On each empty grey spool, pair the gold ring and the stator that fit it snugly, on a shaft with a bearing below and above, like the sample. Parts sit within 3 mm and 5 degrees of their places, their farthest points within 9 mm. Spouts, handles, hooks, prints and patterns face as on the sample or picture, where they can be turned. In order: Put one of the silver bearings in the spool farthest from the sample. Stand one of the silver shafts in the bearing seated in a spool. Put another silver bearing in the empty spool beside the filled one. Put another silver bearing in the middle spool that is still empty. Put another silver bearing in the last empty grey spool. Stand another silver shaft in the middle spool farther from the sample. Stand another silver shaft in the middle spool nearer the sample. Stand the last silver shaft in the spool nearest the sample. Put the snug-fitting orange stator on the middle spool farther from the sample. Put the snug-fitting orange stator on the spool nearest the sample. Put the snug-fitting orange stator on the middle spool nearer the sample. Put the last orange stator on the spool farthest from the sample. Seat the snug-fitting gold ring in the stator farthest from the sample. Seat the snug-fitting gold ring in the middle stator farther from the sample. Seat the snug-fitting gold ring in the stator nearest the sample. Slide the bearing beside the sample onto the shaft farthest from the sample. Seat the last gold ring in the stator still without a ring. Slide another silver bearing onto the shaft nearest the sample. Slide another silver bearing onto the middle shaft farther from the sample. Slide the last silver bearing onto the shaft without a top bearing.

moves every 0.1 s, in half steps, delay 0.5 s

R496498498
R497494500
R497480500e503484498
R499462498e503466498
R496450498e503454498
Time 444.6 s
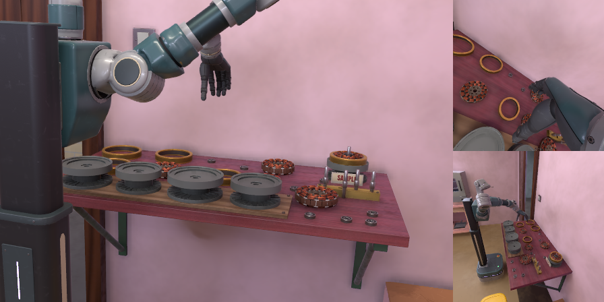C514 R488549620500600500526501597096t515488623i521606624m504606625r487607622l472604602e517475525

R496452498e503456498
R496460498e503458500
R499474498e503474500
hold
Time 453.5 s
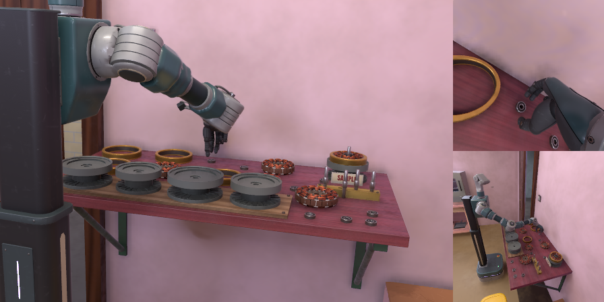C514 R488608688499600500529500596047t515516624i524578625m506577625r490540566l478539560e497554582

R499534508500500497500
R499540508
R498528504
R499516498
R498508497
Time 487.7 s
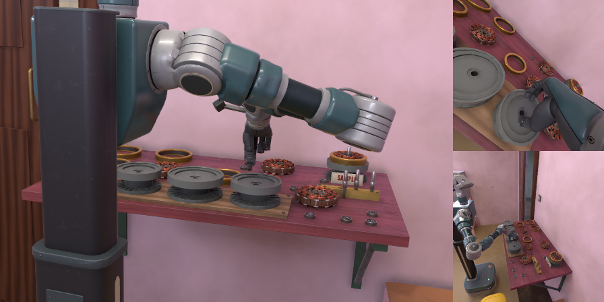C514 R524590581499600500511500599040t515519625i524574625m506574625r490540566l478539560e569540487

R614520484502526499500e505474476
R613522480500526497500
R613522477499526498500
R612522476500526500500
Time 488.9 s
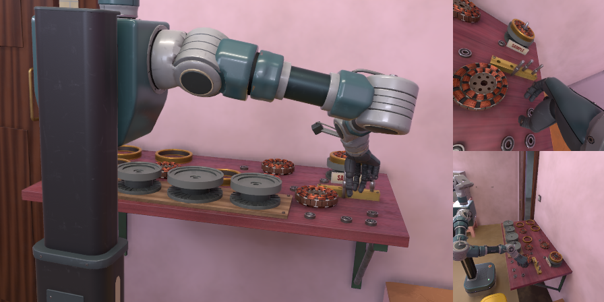C514 R594604572500600500561500579040t515519625i524574625m506574625r490540566l478539560e572531473

R496498498
hold
hold
hold
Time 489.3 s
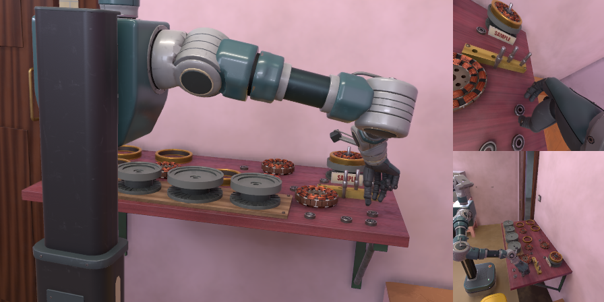C514 R603608570499600500566501575040t515519625i524574625m506574625r490540566l478539560e572532474

hold
hold
R496496501
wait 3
R496516498502502499500
R496534498
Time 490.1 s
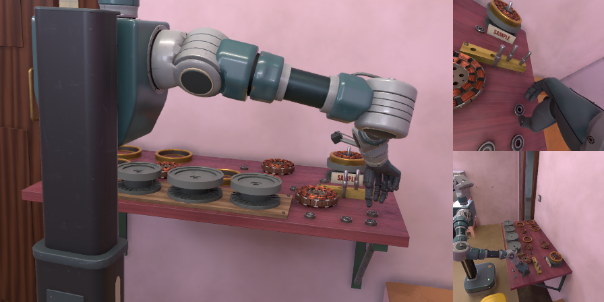C514 R603609570499600500566500575040t515519625i524574625m506574625r490540566l478539560e572532474

R496538498500502500500
R499528498t500504500i500497500m500497500
R498516497t500506500i500495500m500495500
R496510498i500495500m500495500
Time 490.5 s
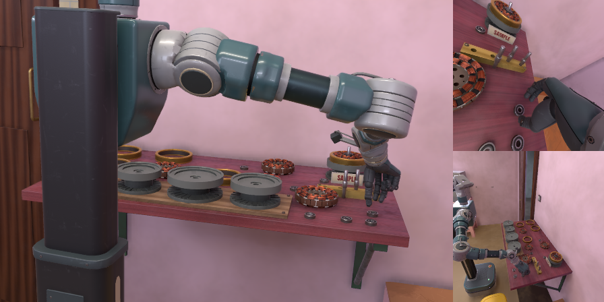C514 R603609570500600500566500575040t515519625i524574625m506574625r490540566l478539560e571533474

Rt500505500i500495500m500495500
Rt500505500i500495500m500495500
Rt500505500i500495500m500495500
Rt500501500i500495500m500499500
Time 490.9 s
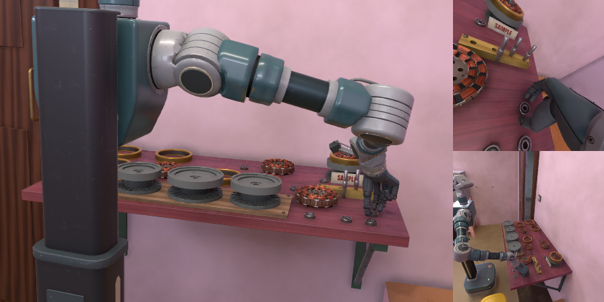C514 R602616570499600500567500575034t515522625i524572625m506572625r490540566l478539560e571536476

Ri500494500
Rt500505499i500498499m500498499
Rt500510498i499498499m500495499r500500499l500500498
Rt501514496i499497498m500494498r500500497l501500497
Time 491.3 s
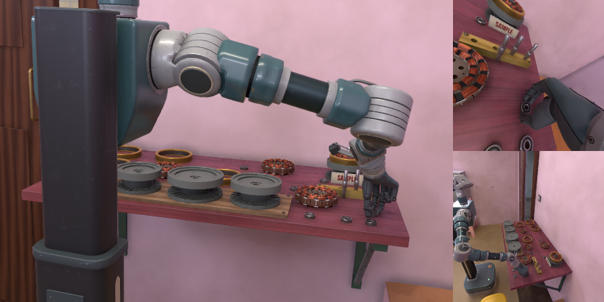C514 R602616570500600500567500575025t515526625i524566626m506567626r490540566l478539560e571536476

Rt501515496i499495498
Rm499494497r500500497l501501497
R497494500i499494499m499493498r500500497
R490478500t501513497l500500498
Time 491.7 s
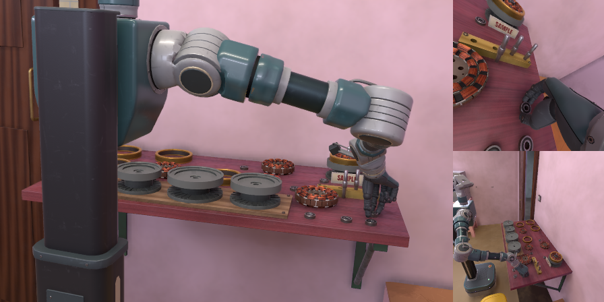C514 R602616570500600500567500575024t515526625i524564625m507566625r490540566l478539559e571536476

R477458502502496499500r500500497l500500498
R446448508502490499500
R415450514500486500500m500493497r500501497l500501498
R398456517500484500500
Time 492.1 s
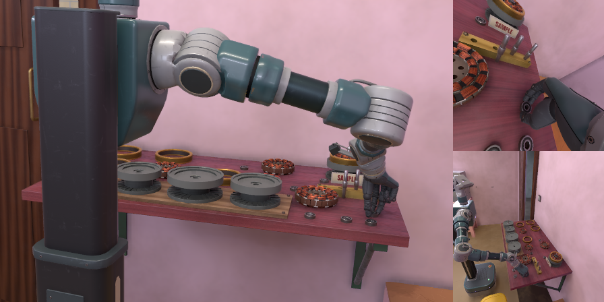C514 R602616570500600500567500575022t515528624i524564625m506566625r490540562l479540556e571536476

R392462519500482500500
R392466519500482500500r500501498l500501498
R390468520498482501500e501502514
R389468519498482501500
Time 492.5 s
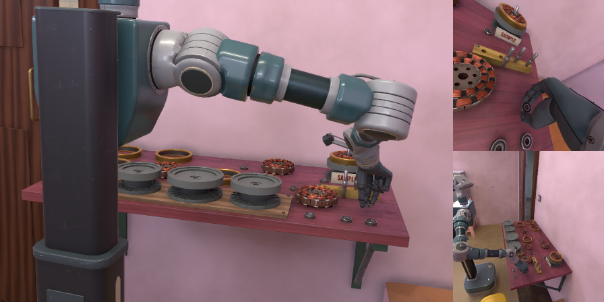C514 R593607572500600501562499578022t515528624i523564626m506566626r490540559l479540553e572532473

R387468520501482502500r499502499
R389470519501482502500
R389470519500482500500
R387476520500480500500
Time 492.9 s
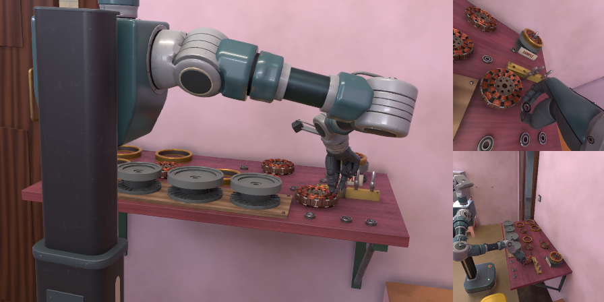C514 R571600576500600501552499585022t515528625i523564626m506566625r490541556l478541551e572532474

R386482518500480500500
R386486518498480501500
R386488518498482501500e481536562
R384488520500482500500e478534567
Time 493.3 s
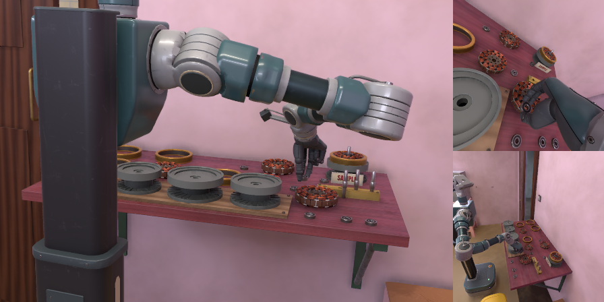C514 R549594580500600501541499591022t515528625i523564626m506566625r490543556l478542551e571536480

R386486521500482500500
R384486520500480500500
R386488518500480500500
R386486518500482500500
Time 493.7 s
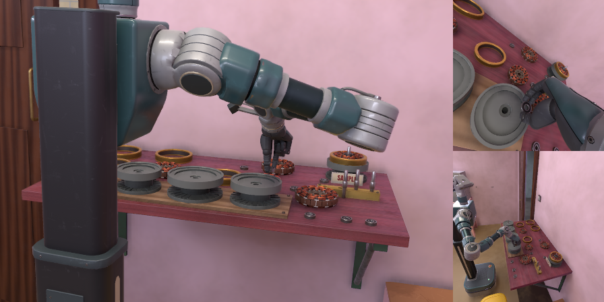C514 R526591584499600500528500596022t515528625i523564626m506566625r490543556l478542551e568544492

R386486518500482500500e450524580
R386486518501482502500e446518578
R386488518501480502500e441516575
R386488518500480500500e434514575
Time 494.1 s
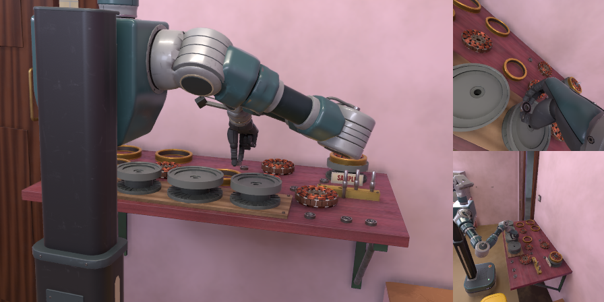C514 R503588588500600501514499599022t515528625i523564626m506566625r490543556l478542551e560552507

R386486518500482500500e430510573
R386486518500482500500e425506569
R386486518501482502500e423502563
R390488518501482502500e423498558
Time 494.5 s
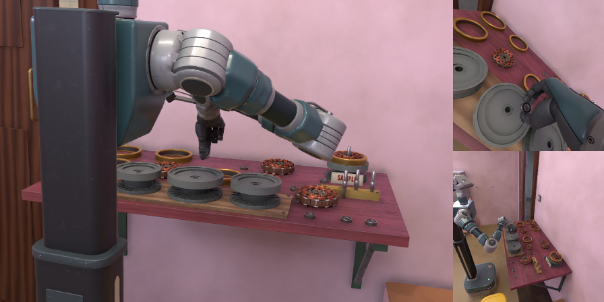C514 R480586592499600501501499600022t515528625i523564626m506566625r490543556l478542551e549556524

R398494517500482500500t500513497i499494498
R418510511500486500500
R442524506503490500500
R470528503
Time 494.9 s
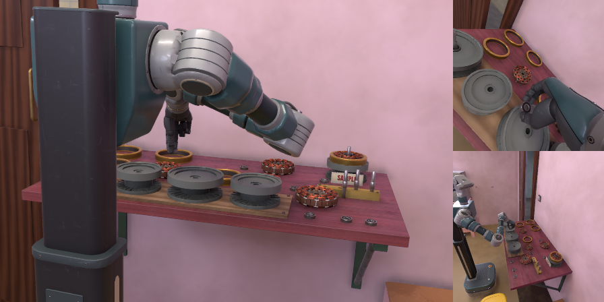C514 R457583596499600500488499599022t515528625i523564626m506566625r490543556l478542551e533558539

R486524501500498500500
R494514499
hold
hold
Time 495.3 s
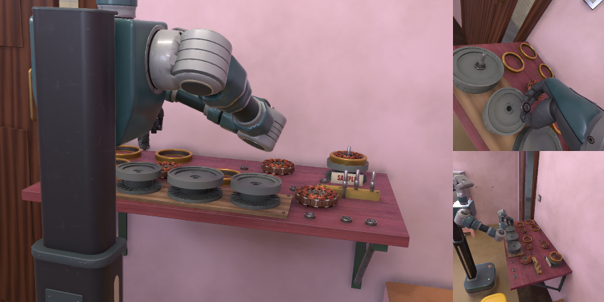C514 R440585599499600501478499598022t515528625i523564625m506566625r490543556l478542551e521558546

hold
hold
hold
hold
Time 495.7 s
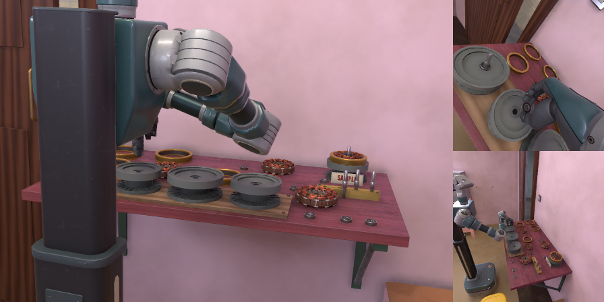C514 R438588599499600501477499597022t515528625i523564625m506566625r490543556l478542551e520560546

hold
hold
hold
R499500498
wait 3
R496522498
R495542496
R495548496
R496540498
R497530500
R499524498
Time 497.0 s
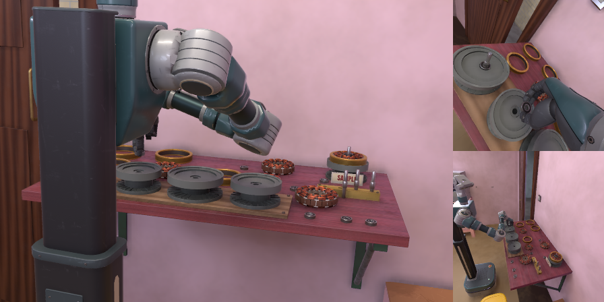C514 R438588599499600501477499597022t515528625i523564625m506566625r490543556l478542551e520561545

R498514497
R496508498t501510498i500496499m500495499
R497502500t500503499i500499499m500498499
R497500500500498500500t500499500i500501500m500501500
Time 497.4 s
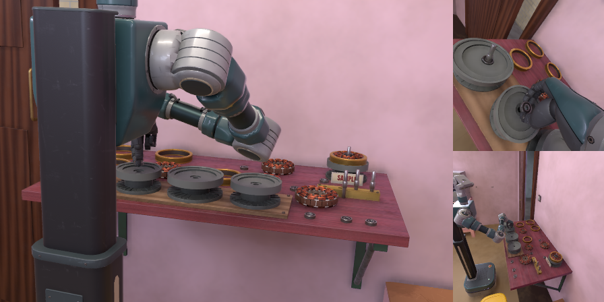C514 R438597599499600501477499597022t515528625i523564625m506566625r490543556l478542551e520564542

Rt500499500i500501500m500501500
Rt500498500i500502500m500502500
Rt500498500i500502500m500502500
Rt500494500i500506500m500506500r500499501l500499501
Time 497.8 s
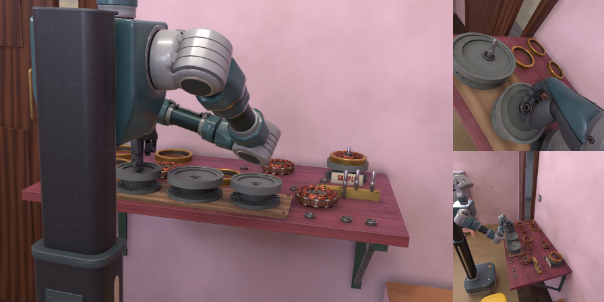C514 R438600599499600501477499597023t515527625i524564625m506566625r490543556l478542551e519565542

Rt500493500i500506500m500505500r500499502
Rm500503500r500498506l501498505
Rt500499500r500499504l501499504
R499498498l501498504
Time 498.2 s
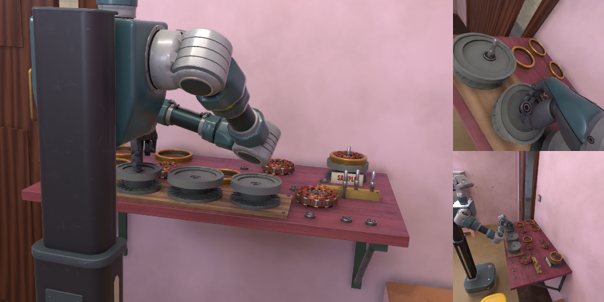C514 R437600599499600500476499597027t515525625i524566625m506569625r490543556l478542551e520565542

R500486497r500498503l501499503e505488506
R500474497t500501500r500498504
R500478497
Rr500500502l500500502
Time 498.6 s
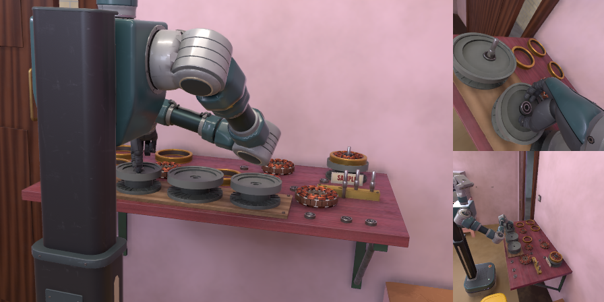C514 R438600599499600501476499597039t514519625i524572625m506573626r490541560l478540555e520565542

Rr500501501
Rr500501501
Rt500504500i500498500m500497500r500501501
Rt500510500i500492500m500491500
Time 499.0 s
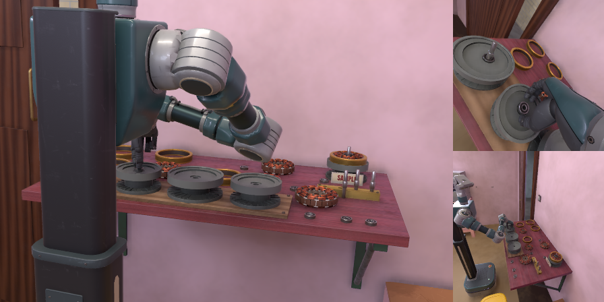C514 R438597599499600501476499597037t515520625i524572625m506573626r490539564l479539558e520563543

Rt500513500i500489500m500488500
Rt500511500i500489500m500489500
Rt501508497i499497499m500496498r500500499l500501500
Rt500502500i500499500m500498500r500500501
Rt500504499i500498500m500497499r500501500
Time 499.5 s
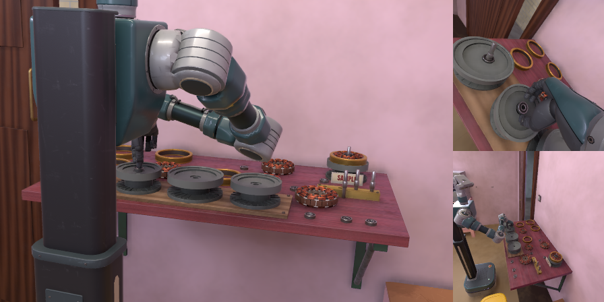C514 R438597599499600501476499597031t515524625i524570625m506570626r490540566l479539559e521563543

Rt501514496i499492498m500492498r500500498l500500498
Rt500499500i500499500m500499500r500499500l501500500
Rt500502500i500499500m500499500r500499500
Rt499492503i501502502m500503502r500500501
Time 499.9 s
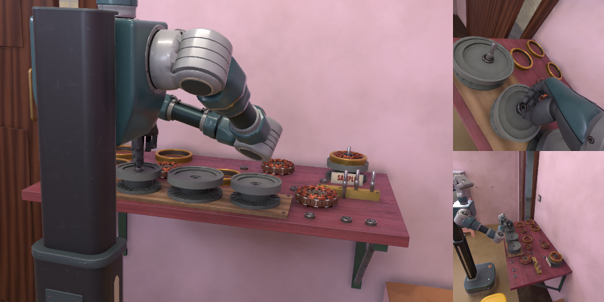C514 R438597599499600501476499597010t515536623i523561625m506560625r490540566l478539559e521563543

Rm500502501l500500501
Rt500496501
R497502500
R497506500
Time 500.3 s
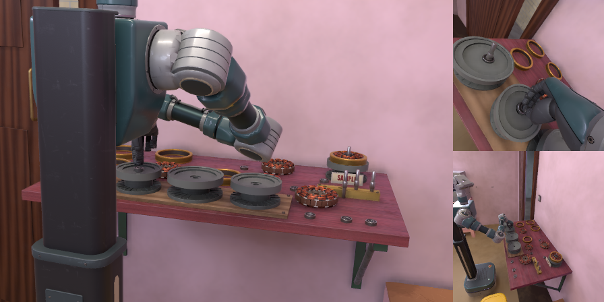C514 R438597599499600501476499597003t515539623i523558625m506557624r490540566l479539559e521563543

R499508498
R499510498
R499514498
R498520497
R498526497i500501500
